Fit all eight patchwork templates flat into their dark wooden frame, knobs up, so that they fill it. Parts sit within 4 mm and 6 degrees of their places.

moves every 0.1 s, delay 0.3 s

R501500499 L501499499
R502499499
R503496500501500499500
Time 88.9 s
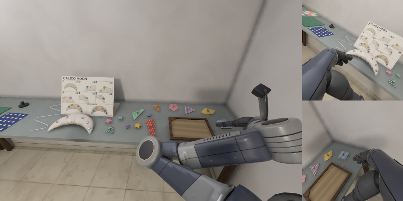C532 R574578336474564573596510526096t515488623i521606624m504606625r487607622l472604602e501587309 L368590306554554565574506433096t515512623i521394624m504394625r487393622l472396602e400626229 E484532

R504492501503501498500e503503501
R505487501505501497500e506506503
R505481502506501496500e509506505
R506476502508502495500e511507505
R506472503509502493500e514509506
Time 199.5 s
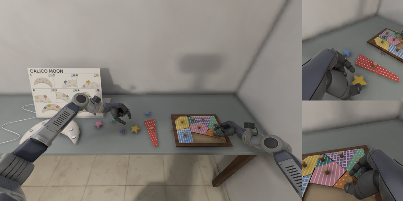C541 R585639346435572524535500594014t515525625i515563626m506544572r490541564l479539558e611605231 L465628356559572464448500415017t515476624i515431625m506456574r490460566l478461559e394598280 E500541

R499459499500499502500e512481504 L500500499
R499455499501498503500e512480505
R500458499502498505500e507487505
R500464499502497506500e504493505
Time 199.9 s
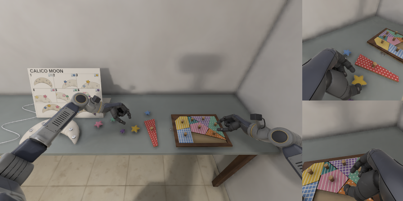C541 R585626346435572524534500594018t515524624i515569625m506544574r490541566l478539559e615600231 L465627355559572464448500415017t515476624i515431625m506456574r490460566l478461559e394598279 E500541

R501476500502497506500r500499500e501498505
R501487500502497505500e499502504
R500494499502498503500e499502502
hold
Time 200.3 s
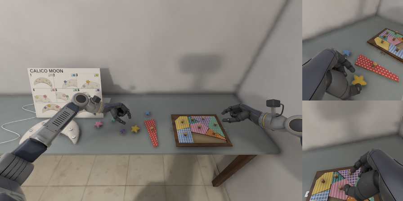C541 R585609346429567523531500595018t515524624i515569625m506544574r490541566l478539559e618594233 L465627355559572464448500415017t515476624i515431625m506456574r490460566l478461559e394598280 E500541

hold
R505505499499500500500
R512511499499499498500
R522519498499498497500
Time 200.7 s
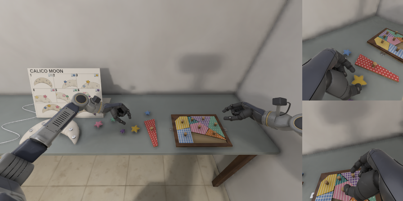C541 R585607346426563522529500596018t515524624i515569625m506544574r490540566l478539559e618594233 L465628355559572464448500415017t515476624i515431625m506456574r490460566l478461559e394598279 E500541

R530526497499498495500
R533529497499498494500
R531528498498498495500e499503506
R524522498499498496500e501500506
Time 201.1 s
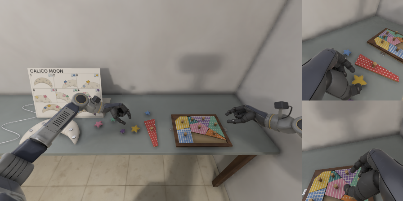C541 R592613346428566520527500596018t515524624i515569625m506544574r490540566l478539559e617596234 L465628355559572464448500415017t515476624i515431625m506456574r490460566l478461559e394598279 E500541

R516514498
R507506499
R501501499499500499500
hold
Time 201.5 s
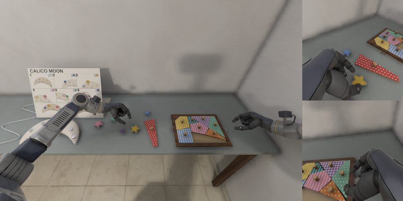C541 R605624345432571517524500597018t515524624i515569625m506544574r490540566l478539559e616598235 L465628355559572464448500415017t515476624i515431625m506456574r490460566l478461559e393598279 E500541

hold
R494502499
R487505499
R477509500501500500500
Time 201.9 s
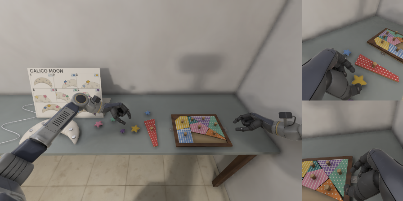C541 R606625345432572516524501597018t515524624i515569625m506544574r490540566l478539559e617598236 L465627355559572464448500415017t515476624i515431625m506456574r490460566l478461559e394598279 E500541

R469513500
R467515499e494509496
R469516499
R477515500
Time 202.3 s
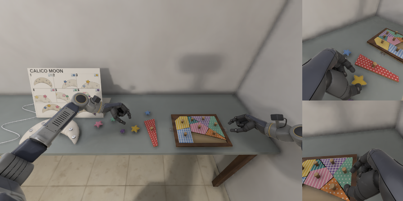C541 R598629345432572517524500597018t515524624i515569625m506544574r490540566l478539559e615600235 L465627355559572464448500415017t515476624i515431625m506456574r490460566l478461559e394598279 E500541

R485513500
R490512499
R494511499
R497509499
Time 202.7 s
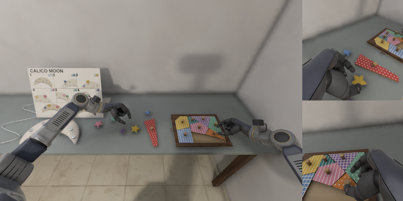C541 R587636346432572517524500597018t515524624i515569625m506544574r490540566l478539559e612605233 L465627355559572464448500415017t515476624i515431625m506456574r490460566l478461559e394598279 E500541

R498505499
R499502499
R499500499
hold
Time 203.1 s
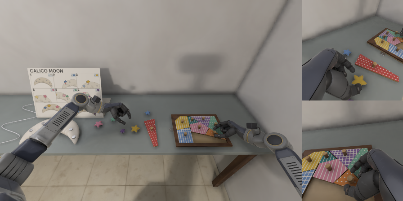C541 R585640346432572517524500597018t515524624i515569625m506544574r490540566l478539559e610608233 L465627355559572464448500415017t515476624i515431625m506456574r490460566l478461559e394598279 E500541

hold
R500500499t500504500i500497500
R499501499i500496500
R499501499t500504500
Rt500504500i500496500
Ri500496500
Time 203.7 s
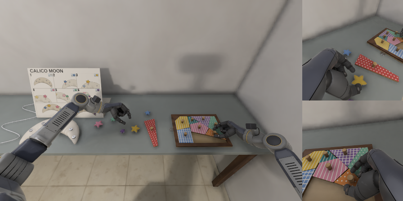C541 R584641345432572517524500597017t515525624i515568625m506544574r490540566l478539559e610608233 L465627355559572464448500415017t515476624i515431625m506456574r490460566l478461559e394598279 E500541

Rt500503500i500496500
Rt500503500i500496500
Rt500503500i501496500
R500499500500498499500t500504500i501495500
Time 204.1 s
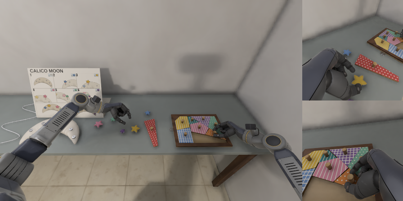C541 R584641345432572517524500597009t515530624i515563625m506544574r490540566l478539559e609608233 L465627355559572464448500415017t515476624i515431625m506456574r490460566l478461559e394598279 E500541

R500499501t500501499i500498499
R500500501500498500500t500501499m500500499r500501499l501500499
R500500500500497500500i500499499m500500498r500501498
R500499500500497500500l500500498
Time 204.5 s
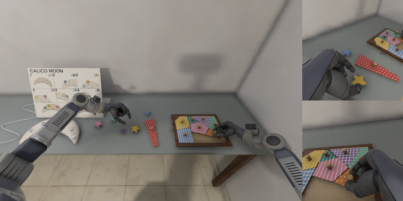C541 R584641346433572516523500597005t515532624i516560626m506544574r490540566l478539559e610608234 L465627355559572464448500415017t515476624i515431625m506456574r490460566l478461559e394598280 E500541

R500499500501497500500
R500499500m500499499
R499499500500500500500
hold
